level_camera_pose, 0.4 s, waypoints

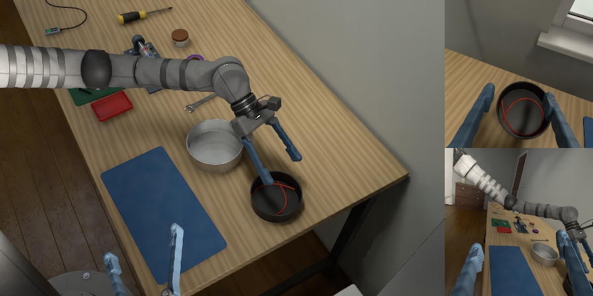R -145 745 327, -21 7 97, 89 -41 22, 124. L 140 886 591, 51 66 -56, -74 0 -68, 83. Camera 1006, 0 81 59, 100 0 0
R464686332479507597589459522124 L535721398551566444426500432083

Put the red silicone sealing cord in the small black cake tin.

L531707402553562441426500433124
